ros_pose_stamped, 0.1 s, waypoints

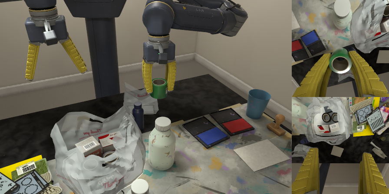R 629 0 292, 0 0 -100, 33 -95 0, 110. L 537 288 194, 10 2 -99, 21 -98 0, 47. Camera 1212 260 592, -84 -2 -54, -2 100 0
right_pose: {position: {x: 0.6291, y: -0.0001, z: 0.2916}, orientation: {x: 0.986, y: 0.165, z: 0.000, w: 0.000}}
right_gripper: {position: 0.1101}
left_pose: {position: {x: 0.5365, y: 0.2876, z: 0.1939}, orientation: {x: -0.993, y: -0.104, z: -0.051, w: 0.006}}
left_gripper: {position: 0.0471}

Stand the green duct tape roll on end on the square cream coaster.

right_pose: {position: {x: 0.6292, y: -0.0002, z: 0.2917}, orientation: {x: 0.986, y: 0.165, z: 0.000, w: 0.000}}
left_pose: {position: {x: 0.4979, y: 0.2267, z: 0.1939}, orientation: {x: -0.991, y: -0.124, z: -0.047, w: 0.007}}
left_gripper: {position: 0.0380}
